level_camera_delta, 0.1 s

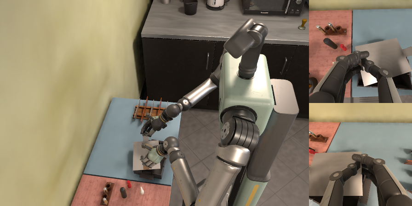R -121 1260 968, -72 69 -11, -8 7 99, 0, tips 0 -7 144, 23 -10 139, 0 8 146, -23 7 146. L -112 1237 766, -60 79 12, 26 5 96, 0, tips 0 8 144, 23 10 139, 0 -7 147, -23 -2 146. Base. Camera 2208, -4 72 69, 100 5 0

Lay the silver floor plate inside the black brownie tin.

R507493502500506500500t500527482i500500500m500481491r500483491 L502496499501505499500t500474485i500501499m500525486r500511494 B500500500
